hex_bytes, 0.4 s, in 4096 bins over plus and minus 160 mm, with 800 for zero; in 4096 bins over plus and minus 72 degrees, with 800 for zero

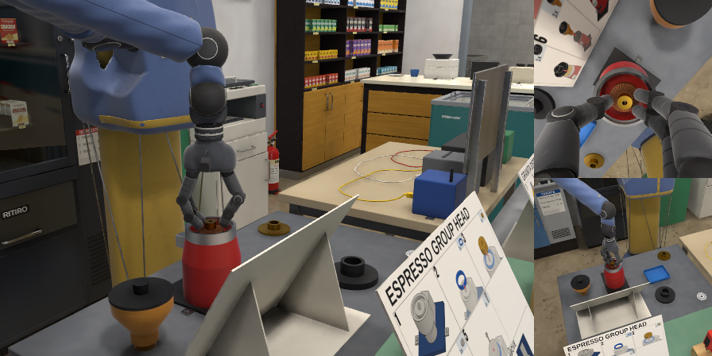R -121 398 1068, 0 100 0, -100 0 7, 33, tips 0 -28 177, 15 27 178, -15 27 178. Base. Camera 588, 0 28 96, 100 0 0

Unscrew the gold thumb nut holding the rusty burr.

80C8077FE7F67FBC7CC92800800800800800800800800800800800800
